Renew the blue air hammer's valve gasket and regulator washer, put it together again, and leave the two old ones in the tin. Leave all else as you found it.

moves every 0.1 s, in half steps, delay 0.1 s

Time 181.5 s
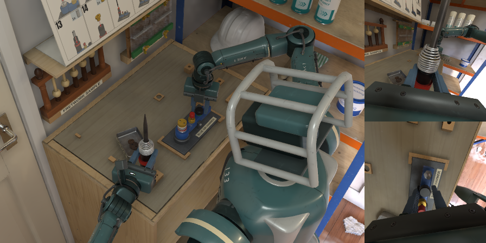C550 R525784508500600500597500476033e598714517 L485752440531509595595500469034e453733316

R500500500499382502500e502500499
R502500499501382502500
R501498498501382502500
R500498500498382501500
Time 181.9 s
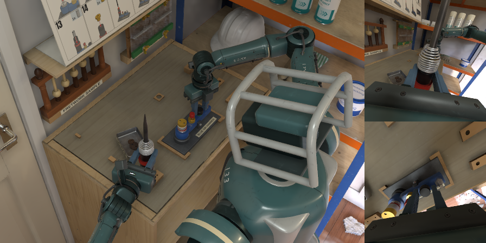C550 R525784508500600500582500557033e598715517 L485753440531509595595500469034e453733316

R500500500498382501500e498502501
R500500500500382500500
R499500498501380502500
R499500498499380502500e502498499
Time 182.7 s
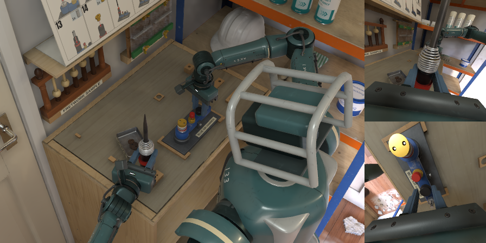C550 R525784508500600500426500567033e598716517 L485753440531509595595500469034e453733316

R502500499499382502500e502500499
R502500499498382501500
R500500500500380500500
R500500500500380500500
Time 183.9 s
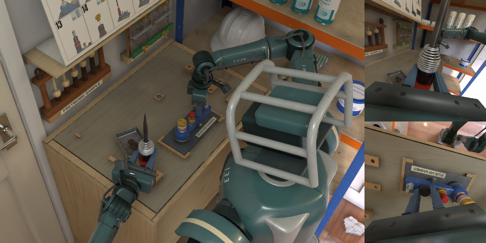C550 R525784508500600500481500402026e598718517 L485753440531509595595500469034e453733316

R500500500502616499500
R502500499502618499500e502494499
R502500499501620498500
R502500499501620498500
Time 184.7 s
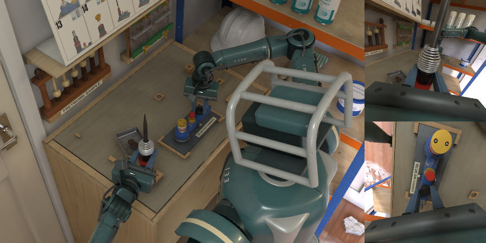C550 R525784508499600500402499520025e598717517 L485753440531509595595500469034e453733316

R502500499501620498500
R502500499499618498500e496492499
R502500499499618498500
R502500499499618498500
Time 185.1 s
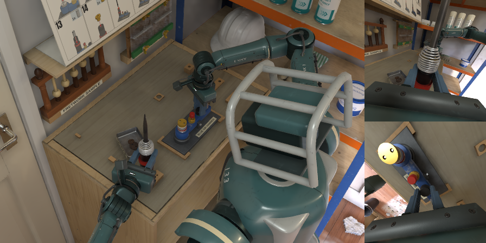C550 R525784508500600500460500592025e598716517 L485753440531509595595500469034e453733316

R502500499499620498500
R502500499499620498500
R502500499501618498500e496492499
R502500499501618498500
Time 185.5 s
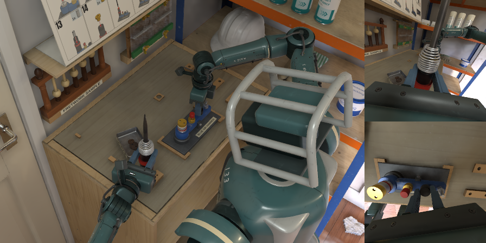C550 R525784508500600500543500590025e598716517 L485753440531509595595500469034e453733316

R502500499501618498500
R502500499501620498500
R502500499501618498500e496494499
R502500499501618498500
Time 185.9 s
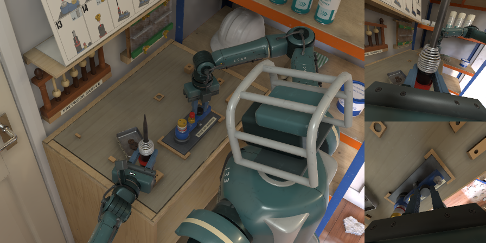C550 R525784508500600500596500528025e598716517 L485753440531509595595500469034e453733316

R502500499501618498500
R502500499501620498500
R502500499499620498500e496494499
R502500499499610498500
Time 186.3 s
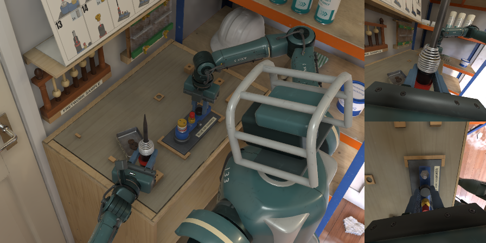C550 R525784508499600500590501456025e598715517 L485753440531509595595500469034e453733316

R502500499499572498500
hold
hold
hold
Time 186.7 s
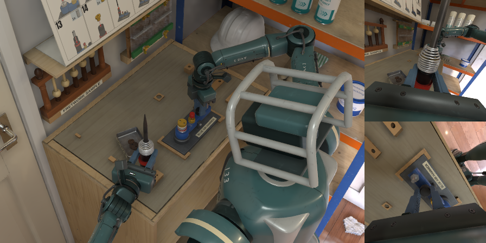C550 R525784508500600500546500411025e598714517 L485753440531509595595500469034e453733316

R502500499499476498510
R502500499500450500507
R502500499498418501500
R500500500498396501500e500498500
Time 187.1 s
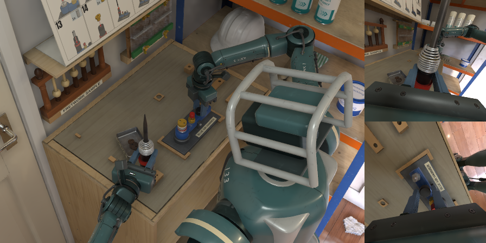C550 R525784508500600500560500420035e598715517 L485753440531509595595500469034e453733316

R500500500498384501500
R498498501501382502500
R500500500501382502500
R500500500500382500500e498502501
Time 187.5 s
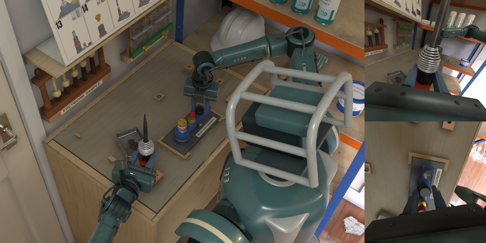C550 R525784508500600500597500476032e598715517 L485752440531509595595500469034e453733316

R502500499500380500500
R500500500498380501500
R502500499498382501500e500500500
R500500500499382502500
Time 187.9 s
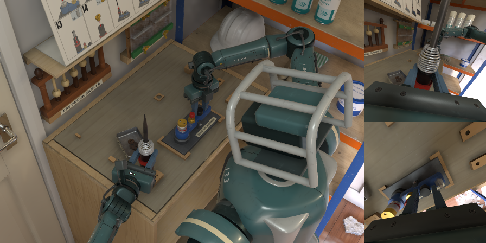C550 R525784508500600500576500565032e598716517 L485753440531509595595500469034e453733316

R499498498499382502500
R501500498500382500500e500500500
R500498500501382502500
R500498500499380502500
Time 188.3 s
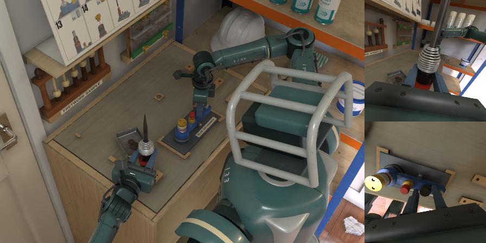C550 R525784508500600500502500600032e598716517 L485753440531509595595500469034e453733316

R502500499498382501500
R502500499500382500500e500496500
R500500500501382502500
R500500500499380502500
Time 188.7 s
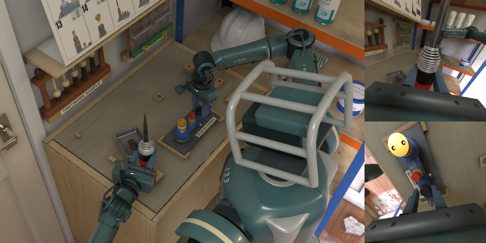C550 R525784508500600500426500567032e598717517 L485752440531509595595500469034e453733316

R500500500498382501500
R500500500500382500500e498500501
R500500500501382502500
R500500500501380502500
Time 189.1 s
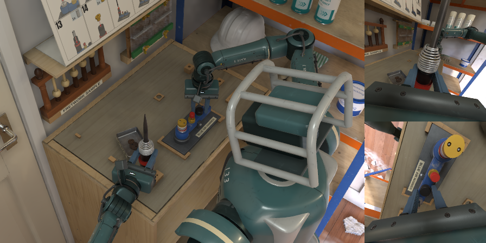C550 R525784508500600500400500500032e598717517 L485753440531509595595500469034e453733316

R500500500498382501500
R501500498498382501500e500500500
R501498498500382500500
R500498500501392502485
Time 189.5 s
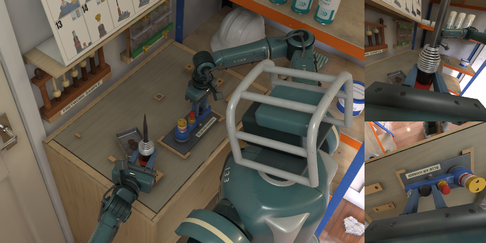C550 R525784508500600500442500418032e598718517 L485753440531509595595500469034e453733316

R500500500500450500500
R502500499500520500500e498492499
R502500499499574498500
R502500499499602498500
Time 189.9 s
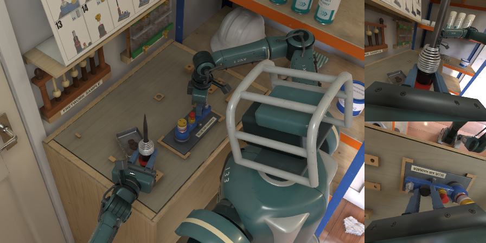C550 R525784508500600500476500403025e598718517 L485753440531509595595500469034e453733316

R502500499502614499500
R502500499502616499500
R502500499501616498500e500494500
R502500499501616498500
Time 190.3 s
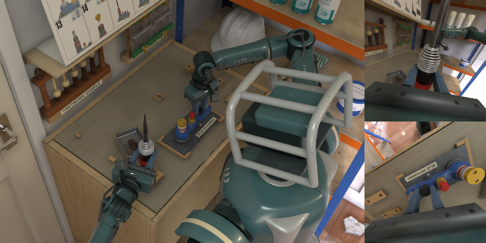C550 R525784508499600500415499447025e599718517 L485752440531509595595500469034e453733316

R502500499501614498500
R502500499501614498500
R502500499499616498500e496494499
R502500499499616498500
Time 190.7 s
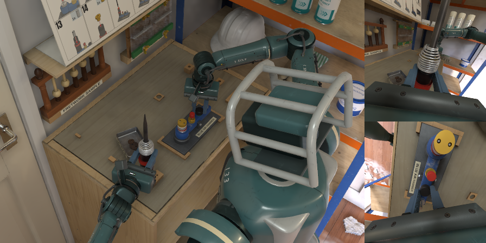C550 R525784508499600500401499516025e599717517 L485753440531509595595500469034e453733316

R502500499499616498500
R502500499499616496500
R502500499499616496500e494494500
R502500499499616498500
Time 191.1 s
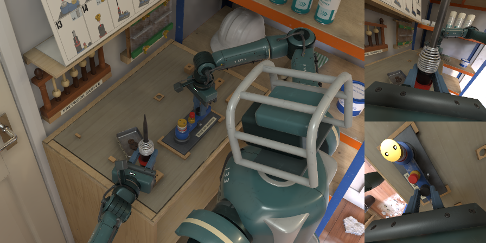C550 R525784508499600501445499583025e598717517 L485753440531509595595500469034e453733316

R502500499500616500500
R500500500500618500500
R500500500500618500500e496496499
R500500500499610498500
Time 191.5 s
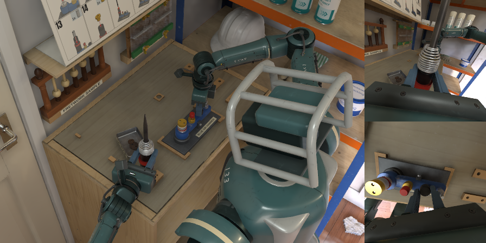C550 R525784508500600500533500594027e598716517 L485752440531509595595500469034e453733316

R500500500500572500500
R501500502502532499500
hold
hold
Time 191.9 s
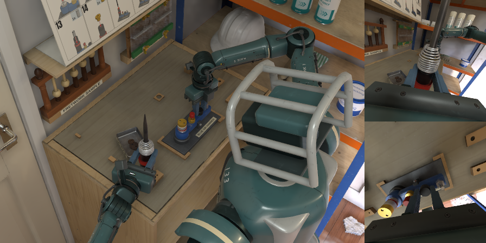C550 R525784508500600500576500565026e598716517 L485753440531509595595500469034e453733316

R502500499500500500510 L509498512500496500500
L511496520502490499500
L514498521502488499500
R500498500 L509498518500486500500
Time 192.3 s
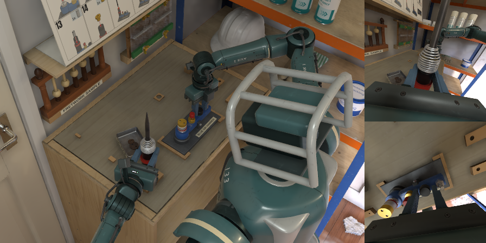C550 R525784508500600500576500565036e598716517 L486753442528509595596500472034e454740317

R500494500 L511496526500480500500
R500482500 L514496544502468499500e541636562
R500470500 L519494559504458499500e552644598
R500458506500498500500 L523492573504450499500e558628634
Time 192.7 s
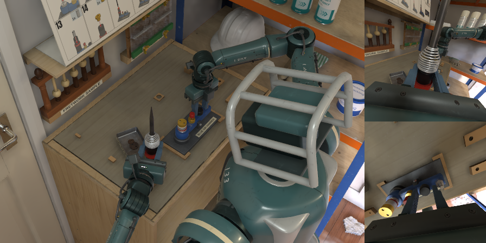C550 R525783508500600500576500565035e598715517 L488754449514510598599500486034e460763324

R500446515500492500500 L529494581502444499500e562600666
R501440520500488500500 L535494588502438499500e566566690
R501436529500484500500 L542494590502436499500e571528703
R500438533500482500500 L546492589502436501500e586504695
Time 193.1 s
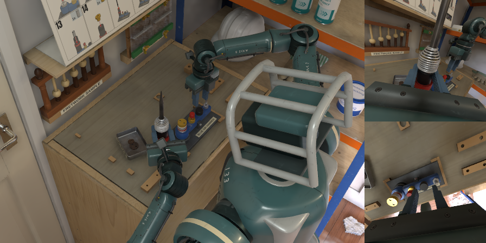C550 R525772510500600500573500569035e599712516 L493754465475510596597500525034e472785356

R500446533500482500500 L544494582502442501500e599494665
R499456527500484500500 L541494572502454501500
R499466519500488500500 L538498558501470502500
R499476513500492500500 L533500547501486502500
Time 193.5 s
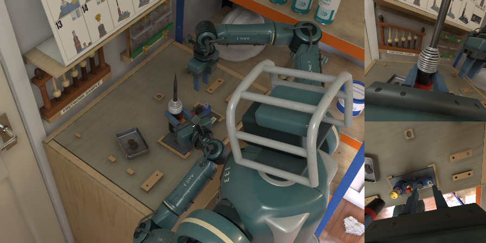C550 R525761517500600500564500577035e600709516 L501755482438510578578499563034e492785390

R500488506 L524502535
R501496502 L517500525
L509498512501500502500
hold
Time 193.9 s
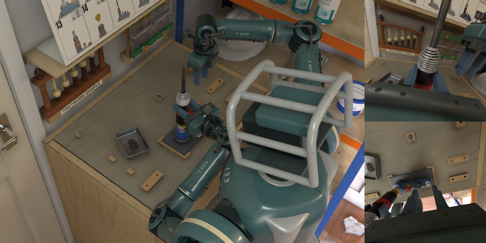C550 R525758519500600500561500579035e599709516 L506756489433510573574499568034e500783397

hold
hold
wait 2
L500498500
L496500499
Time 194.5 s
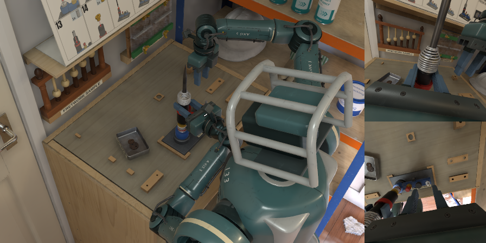C550 R525758519500600500561500579035e600709516 L507756491433509573574500568034e500783398

L496502499
L498504501
L502506499
L502508499
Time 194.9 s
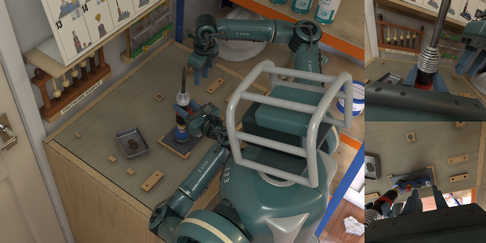C550 R525758519500600500561500579035e600709516 L506757491433509573574500568034e500783397

L501508498
L499508498
L499508498
L500508500e493498498
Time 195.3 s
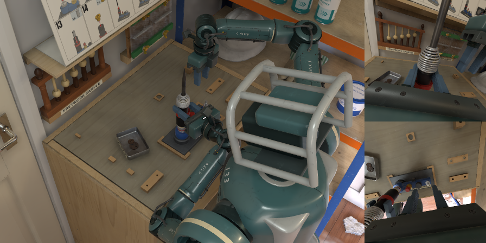C550 R525758519500600500561500579035e600709516 L506760491433509573574500568034e500784396

L502508499
L502508499
L501510498501500502500
L499508498
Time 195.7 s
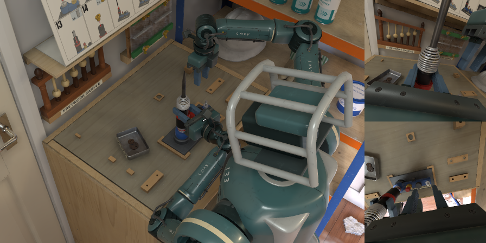C550 R525758519500600500561500579035e600709516 L506762491433509573574500568034e499784396

L500508500
L500508500
L502508499
L502508499
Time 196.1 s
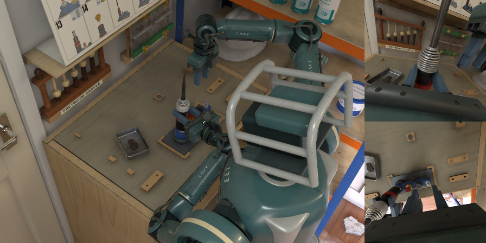C550 R525758519500600500561500579035e600709516 L506765491433509573574500568034e499785395

L502508499
L499508498
L499506498
L498508499
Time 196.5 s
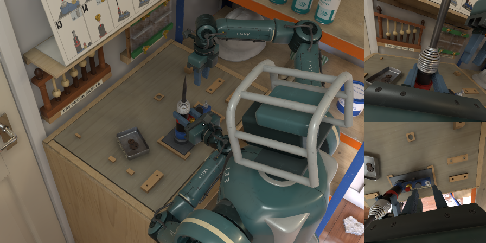C550 R525758519500600500561500579035e600709516 L506767491433509574574500567034e500785394

hold
L500498500500500500500
L498498499
hold
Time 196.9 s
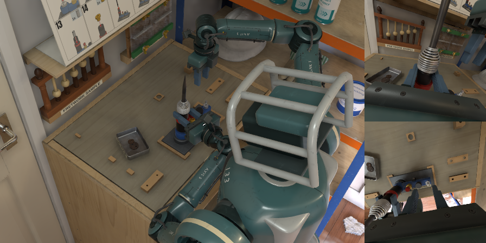C550 R525758519500600500561500579035e600709516 L506767491433508574574500567034e500785394

hold
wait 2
L501498502500518500500
L503500505500542500500
L508500508500568500500e399490435
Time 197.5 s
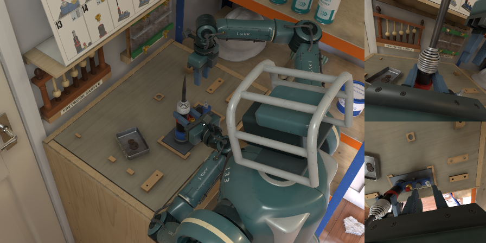C550 R525758519500600500561500579035e600709516 L506767491433508574574500567034e498786393

L512500507500586500500e370464422
L516500506500594500500e361434425
L517500504500594500500e371406441
L516502500500590500500e390386465
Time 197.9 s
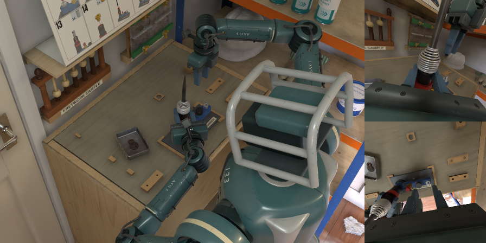C550 R525758518500600500561500579035e600708516 L509767492487508599599500513034e474779378

L516502498500586500500
L514502496498580501500
L513502495499578502500
L511500493499576502500
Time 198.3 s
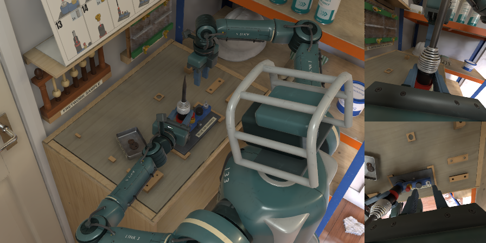C550 R525758518500600500561500579035e600708516 L512767491547508588588500453034e455754375

L508500492501574502500
L506500490500570500500
L504500491500566500500
L502500491500558500500
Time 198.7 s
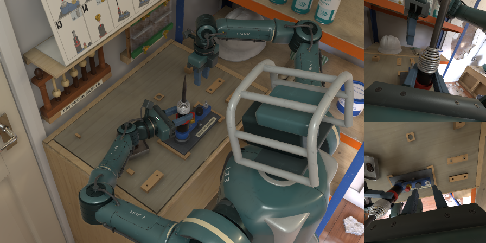C550 R526758519500600500561500579035e600708516 L513766490586509551551500414034e458740390

L500502494500540500511
L498502499500500500500
L497502505500464500500
L496498507502442499500
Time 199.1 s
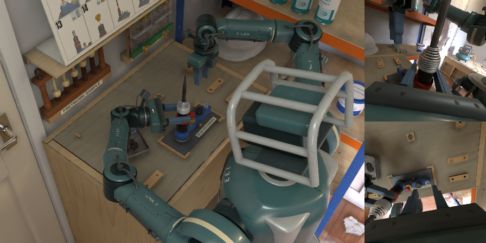C550 R525758519500600500561500579035e600708516 L514767488596509527527500404045e468740402

L496498509502432499500
L494500510500428500500
L492500508499424498500
L492500508500422500500
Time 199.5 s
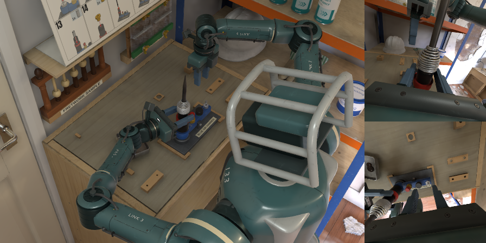C550 R525758518500600500561500579035e600708516 L513767490575509566566500425045e455743384

L489502507500420500500
L487500505498418501500e561638474
L485502504498416501500e589636500
L482498503500410500500e619624529
